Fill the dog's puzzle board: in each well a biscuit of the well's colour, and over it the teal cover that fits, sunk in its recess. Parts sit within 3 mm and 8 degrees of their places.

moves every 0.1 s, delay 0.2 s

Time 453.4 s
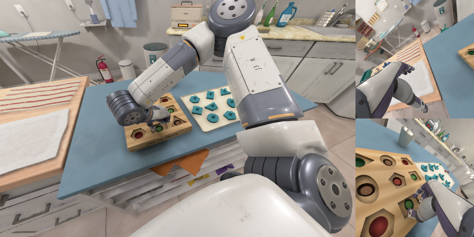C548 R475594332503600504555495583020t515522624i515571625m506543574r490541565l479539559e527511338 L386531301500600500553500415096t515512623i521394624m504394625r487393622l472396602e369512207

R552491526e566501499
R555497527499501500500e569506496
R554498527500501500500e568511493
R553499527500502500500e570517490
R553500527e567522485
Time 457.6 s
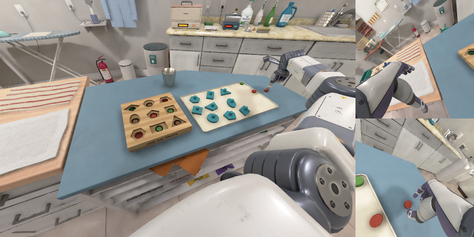C548 R643599415500600500564500577022t515521624i515573625m506543574r490541565l479539559e607547315 L386531301500600500553500415096t515512623i521394624m504394625r487393622l472396602e369512207

hold
R501506499
R501512499t500505500i500495500
R501516499
R500515500t500505500
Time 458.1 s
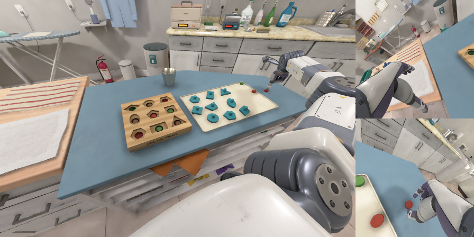C548 R643600415500600500564500577022t515521624i515573625m506543574r490541565l479539559e607547315 L386531301500600500553500415096t515512623i521394624m504394625r487393622l472396602e369512207

R500510500t500504500i500495500
Rt500504500i500495500
R500500500t500504500i500495500
Rt501500500i500499500
Rt500504499i500495499m500500499
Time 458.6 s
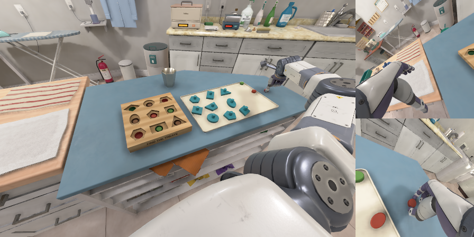C548 R643605415500600500564500577012t515527624i515566626m506543574r490541565l479539559e607548316 L386531301500600500553500415096t515512623i521394624m504394625r487393622l472396602e369512207

Rt501508498i501491497m500500497r500500497l501500498
Rt500510497i501490497
R500495500t501511497i502490497m500500497l501500497
R500486500m500500497r500500497l501500497
R493474499m500500497
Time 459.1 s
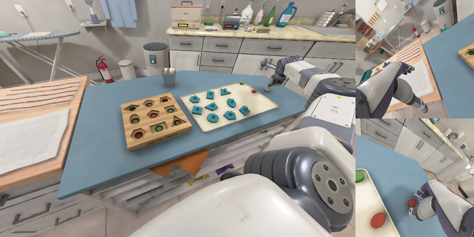C548 R643605415500600500564500577011t515528624i515564625m506543572r490541563l479539558e607548316 L386531301500600500553500415096t515512623i521394624m504394625r487393622l472396602e369512207

R481462497500499500500m500500497r500500497l500500498
R466461493500498500500m500500497r500500497l500500498
R454469490500497500500
R446482487500497500500m500500497r499501497l500501498
R440491487500497500500
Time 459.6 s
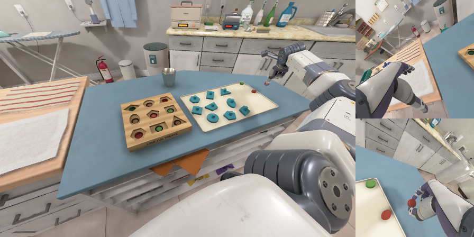C548 R634590413500600500562500578010t515528624i516564625m507543567r491540559l479539554e610549312 L386531301500600500553500415096t515512623i521394624m504394625r487393622l472396602e369512207

R438497487500497500500
R438500488500496500500m500501498r500501499l500501499
R438501487500496500500
R438501487500496501500
R438501487499497501500
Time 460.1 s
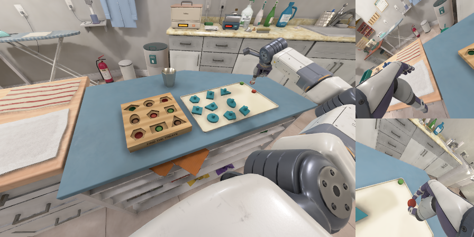C548 R605586407501600502558498581011t515528624i516564625m507544564r490542557l478540552e613552307 L386531301500600500553500415096t515512623i521394624m504394625r487393622l472396602e369512207

R438501487499497500500r500501499l500501499
R437501487500496500500
R439501487500496500500
R439501487500497500500
R439500488500497500500e481483521
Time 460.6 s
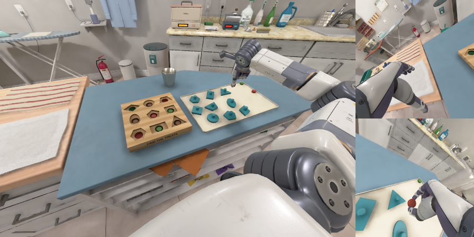C548 R575587401501600502553497585011t515528624i516564625m507544563r490543556l478541551e611549311 L386531301500600500553500415096t515512623i521394624m504394625r487393622l472396602e369512207

R438500488500496500500e479481523
R439499488500496500500e477479523
R440501487499497500500e472481525
R439500487500497500500e468481526
R439500487500497500500e464482526
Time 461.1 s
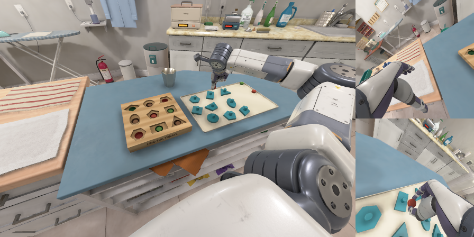C548 R545587395502600503548497588011t515528624i516564625m507544563r490543556l478542551e601542322 L386531301500600500553500415096t515512623i521394624m504394625r487393622l472396602e369512207

R439500487500496500500e460481525
R438500487500496501500
R439500487500496500500
R439501487500497500500
R440501488500497500500
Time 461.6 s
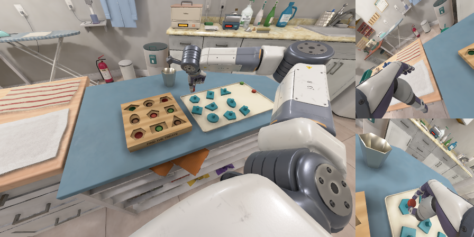C548 R514587389501600503543496590011t515528624i516564625m507545563r490543556l478542551e583532334 L386531301500600500553500415096t515512623i521394624m504394625r487393622l472396602e369512207

R440505488500497500500
R442508488501496500500e448493512
R451513489
R466515493500498501500
R483514496
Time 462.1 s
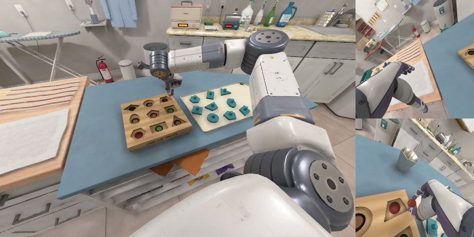C548 R485589383502600504538495592011t515528624i516564625m507545563r490543556l478542551e558528343 L386531301500600500553500415096t515512623i521394624m504394625r487393622l472396602e369512207

R495507499
hold
hold
hold
hold
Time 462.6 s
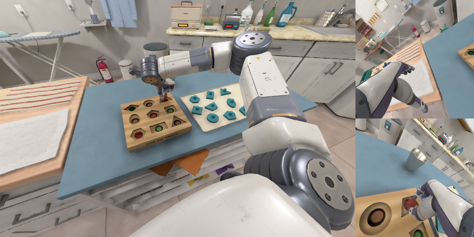C548 R478593382501600504537496593011t515528624i516564625m507544563r490543556l478542551e549529345 L386531301500600500553500415096t515512623i521394624m504394625r487393622l472396602e368512207

hold
hold
R501500500
hold
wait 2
R500504501
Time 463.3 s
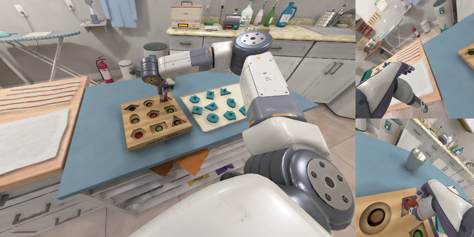C548 R479593382501600504537496593011t515528624i516564625m507544563r490543556l478542551e550529345 L386531301500600500553500415096t515512623i521394624m504394625r487393622l472396602e369512207

R501508500t501507498i500493498
R501509500t500502500i500498500
R500506500t500499500i500501500
Rt500497500i501503500
Rt500497500i500503500
R500497500i500502500
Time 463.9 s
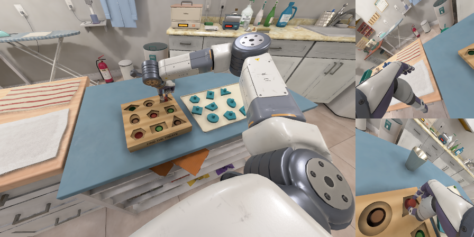C548 R479596382501600504537496593012t515527624i515565626m507544563r490543556l478542551e549530345 L386531301500600500553500415096t515512623i521394624m504394625r487393622l472396602e369512207

R500494500i500502500m500499503r500499502l500499502
Rt500499500i500502500m500500506r500499503l500499503
Rm500500506r500498507l501498506
Ri499501500m500500506r500500505l500500504
R500500500m500500505r500499503l500500502
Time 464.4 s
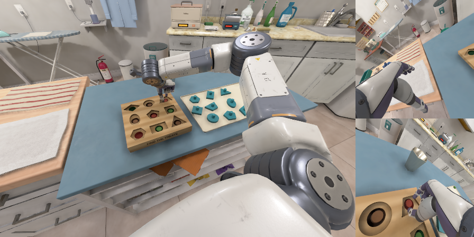C548 R479595382501600504537496593017t515525624i516569625m507544566r490542557l478541552e550529345 L386531301500600500553500415096t515512623i521394624m504394625r487393622l472396602e369512207

Rm500499504r500500502l500500502
R500499501504500498500m500500502r500500502
R501496503511500495500m500500502r500500502
R502498507517500493500r500500502l501500502
R503502511519500493500
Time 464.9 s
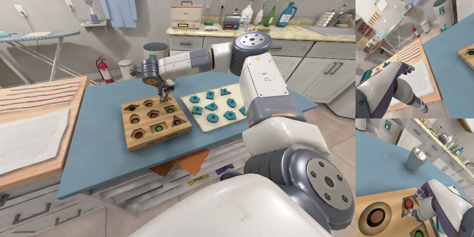C548 R479594382502600505537494593017t515524624i515570625m507543573r490541563l478540557e549529345 L386531301500600500553500415096t515512623i521394624m504394625r487393622l472396602e369512207

R504506512516500494500r500500502
R502506508509500497500l500499501
R501505504
R500505501
R500504499
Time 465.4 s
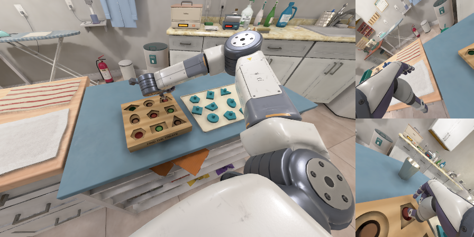C548 R481595387512595530535468588017t515524624i515570625m507543574r490541566l479540559e544529346 L386531301500600500553500415096t515512623i521394624m504394625r487393622l472396602e369512207

R500503497
R499501497
R499501497t500499501
R499498498t500498501
R500494499
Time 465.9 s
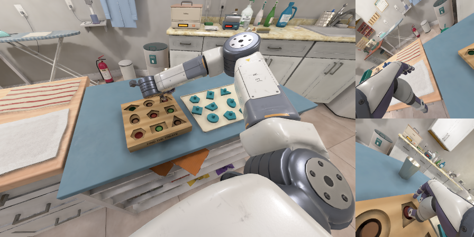C548 R481597387512595530535468588017t515525624i515570625m507543574r490541566l478539560e544530346 L386531301500600500553500415096t515512623i521394624m504394625r487393622l472396602e369512207

R503489498t500497500
R508486493t500499500
R509487491
R507492494t500501500
R502498498
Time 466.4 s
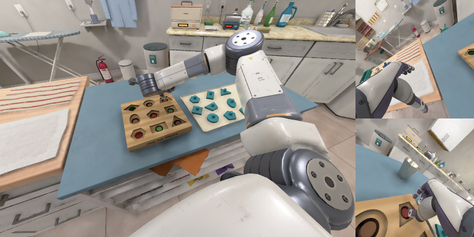C548 R482593385512595530535468588019t515523625i515570625m507543574r490541566l478539560e546528345 L386531301500600500553500415096t515512623i521394624m504394625r487393622l472396602e369512207

R500501500500500499500
hold
R500499500
R500491500
R503484500t500497500i500503500
